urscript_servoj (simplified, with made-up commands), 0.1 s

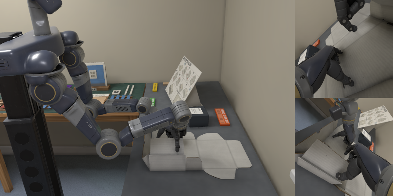R joints -2 38 -5 66 36 -96 -76, 531 -74 94, 3 -6 -100, 6 100 -6, 50, tips 15 1 123, 15 88 121, 6 44 77, -10 40 66, -22 39 59. L joints -5 14 -18 83 -5 -60 16, 520 65 12, 1 0 -100, -99 15 -1, 75, tips 15 15 122, 15 -106 124, 6 -44 74, -10 -40 66, -22 -39 60. Torso joints 600. Base. Camera 353 -1031 749, 6 91 -40, 100 -9 -5
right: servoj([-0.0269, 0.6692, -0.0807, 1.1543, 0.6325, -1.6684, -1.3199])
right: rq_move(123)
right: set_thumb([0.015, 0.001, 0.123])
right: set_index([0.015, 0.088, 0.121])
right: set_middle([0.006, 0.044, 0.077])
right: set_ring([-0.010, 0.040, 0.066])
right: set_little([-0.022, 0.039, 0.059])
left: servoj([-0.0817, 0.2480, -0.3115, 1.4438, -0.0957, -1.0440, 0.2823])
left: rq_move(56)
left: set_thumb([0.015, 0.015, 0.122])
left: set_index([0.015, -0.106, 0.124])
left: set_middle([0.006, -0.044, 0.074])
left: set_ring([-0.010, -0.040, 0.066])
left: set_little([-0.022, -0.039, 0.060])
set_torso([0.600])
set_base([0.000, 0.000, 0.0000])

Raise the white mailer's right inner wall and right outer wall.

right: servoj([-0.0009, 0.6707, -0.0464, 1.1677, 0.6478, -1.6869, -1.2708])
right: rq_move(172)
right: set_thumb([0.016, 0.018, 0.124])
right: set_middle([0.006, 0.041, 0.083])
right: set_little([-0.021, 0.039, 0.059])
left: servoj([-0.0801, 0.2340, -0.3121, 1.4250, -0.1032, -1.0118, 0.2842])
left: rq_move(95)
left: set_thumb([0.016, 0.007, 0.125])
left: set_index([0.016, -0.105, 0.124])
left: set_middle([0.006, -0.044, 0.075])
left: set_little([-0.021, -0.038, 0.059])
set_torso([0.599])
set_base([0.000, 0.000, 0.0001])
